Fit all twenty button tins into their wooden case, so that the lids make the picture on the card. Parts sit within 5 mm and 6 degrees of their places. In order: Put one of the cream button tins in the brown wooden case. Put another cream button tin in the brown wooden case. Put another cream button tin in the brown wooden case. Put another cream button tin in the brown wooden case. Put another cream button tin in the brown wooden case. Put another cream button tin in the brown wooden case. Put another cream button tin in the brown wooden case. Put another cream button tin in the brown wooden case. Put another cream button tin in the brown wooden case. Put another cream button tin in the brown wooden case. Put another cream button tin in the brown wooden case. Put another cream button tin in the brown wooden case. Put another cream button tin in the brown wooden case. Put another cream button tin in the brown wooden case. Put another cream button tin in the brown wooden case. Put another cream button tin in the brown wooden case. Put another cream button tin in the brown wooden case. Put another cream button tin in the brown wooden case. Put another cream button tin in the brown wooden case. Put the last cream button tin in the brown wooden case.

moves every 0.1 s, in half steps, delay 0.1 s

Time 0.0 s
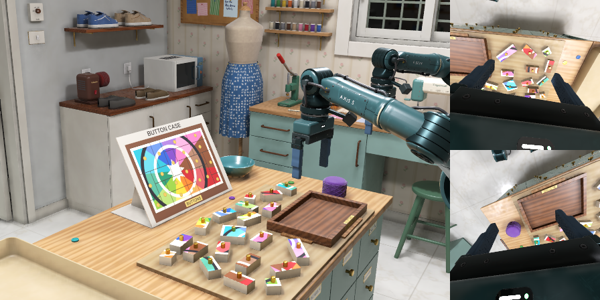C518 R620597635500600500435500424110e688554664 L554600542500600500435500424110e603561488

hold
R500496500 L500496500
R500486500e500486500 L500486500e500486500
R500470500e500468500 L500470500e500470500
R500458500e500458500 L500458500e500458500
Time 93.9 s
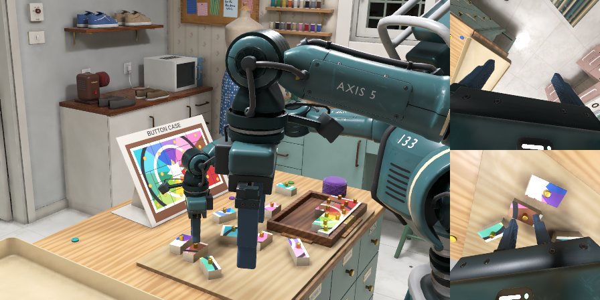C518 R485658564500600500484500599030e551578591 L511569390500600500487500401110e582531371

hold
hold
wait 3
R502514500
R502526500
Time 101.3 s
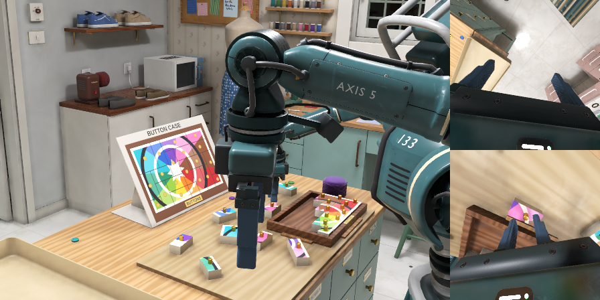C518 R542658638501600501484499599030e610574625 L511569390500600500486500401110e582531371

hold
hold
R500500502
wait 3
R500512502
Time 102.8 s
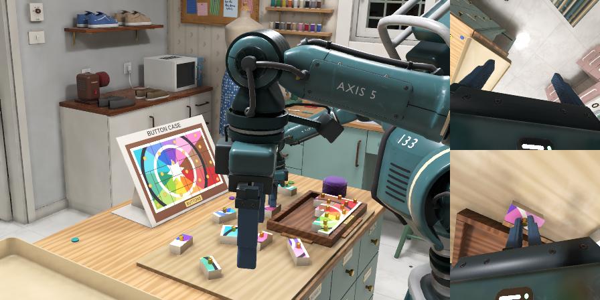C518 R542663639501600501484499599010e608575625 L511569390500600500487500401110e582531371

R500496500
R500476500
R504452500
R520434499
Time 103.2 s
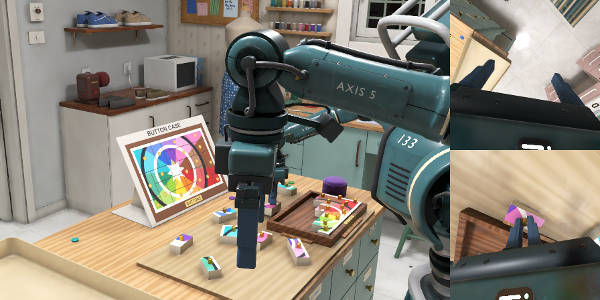C518 R542660639500600501484499599010e609574625 L511569390500600500487500401110e582531371

R542428500
R580448503498502500500
R610474506e617520482
R622500509500504500500e621530473
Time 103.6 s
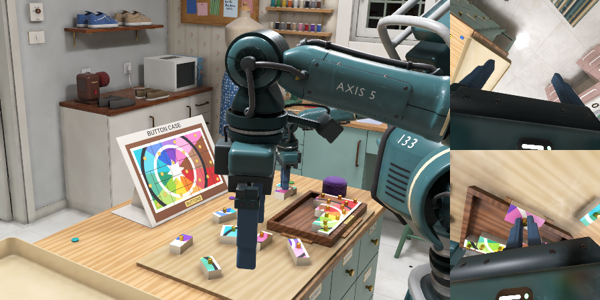C518 R551648639500600501485499599010e623574625 L511569390500600500487500401110e582531371

R612516506
R578528503
R544532502
R518522501
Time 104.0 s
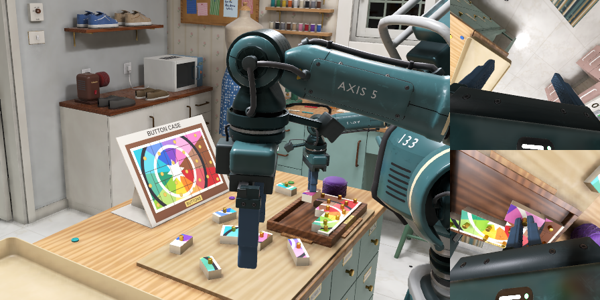C518 R575651641500600502486498599010e645579619 L511569390500600500487500401110e582531371

hold
R500500500
hold
R500502500
R500514500500502500500
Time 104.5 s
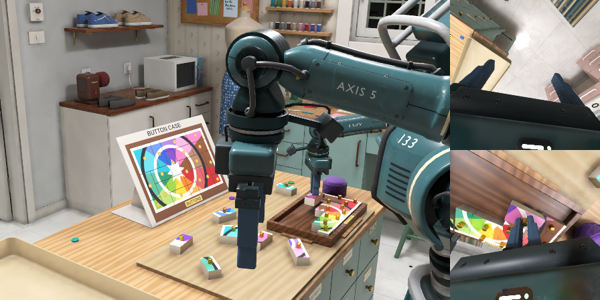C518 R576652641500600502486498599010e646579619 L511569390500600500487500401110e582531371

R500526500
R504532502500502502500
R508532502
R506524500
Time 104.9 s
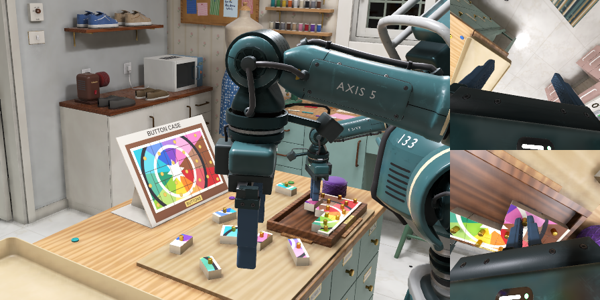C518 R577658642500600502488498599010e645579619 L511569390500600500487500401110e582531371

R502514500500500500511e498508500
hold
R500502500
hold
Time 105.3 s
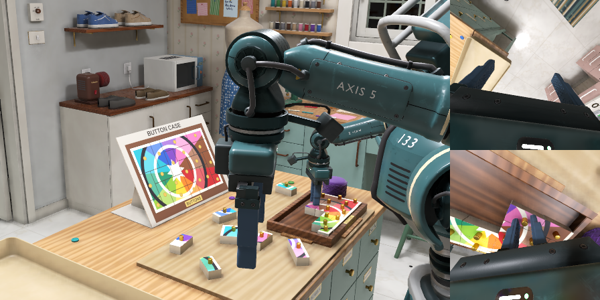C518 R577661642500600501488498599021e645579619 L511569390500600500487500401110e582531371

R500498500500500500509
R498482500
R492468496
R467468479
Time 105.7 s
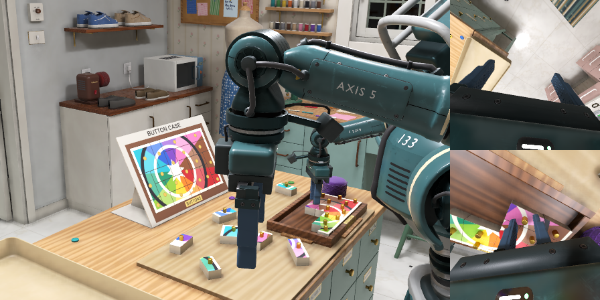C518 R577658641499600502488498599030e645579619 L511569390500600500487500401110e582531371

R437478460
R412488445500502498500
R398496436500504498500
R392498432500504500500
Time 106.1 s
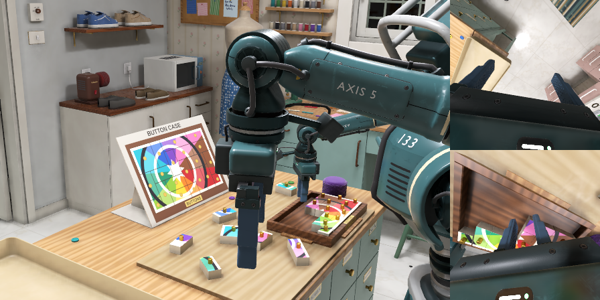C518 R562654632500600502489498599030e637577622 L511569390500600500487500401110e582531371

R392498432500504500500
R392498432500506500500
R392498432500506500500
R392498432500506500500e379478481
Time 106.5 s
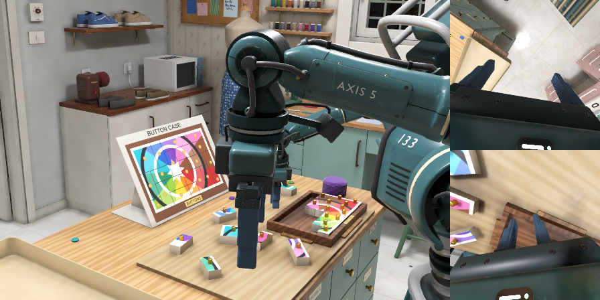C518 R539655617500600501492499600030e612573626 L511569390500600499487499401110e582531371

R390498434
R390496434500504502500
R391498432500506502500
R391498432500506502500
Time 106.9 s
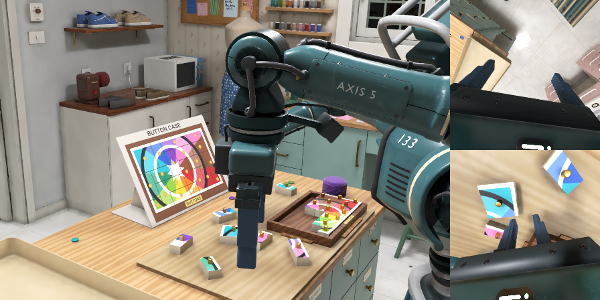C518 R516654602500600501496499600030e586570620 L511569390500600499487499401110e582531371

R391498432500504502500
R391498432500504502500
R392498434
R398500438500502500500
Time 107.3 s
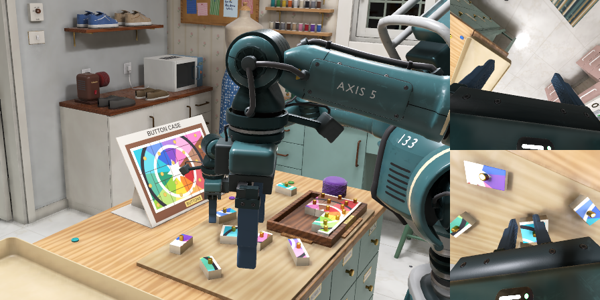C518 R492654586500600500500500600030e563572606 L511569390500600499487499401110e582531371

R406504444500502502500
R431514459
R461520477
R484514491
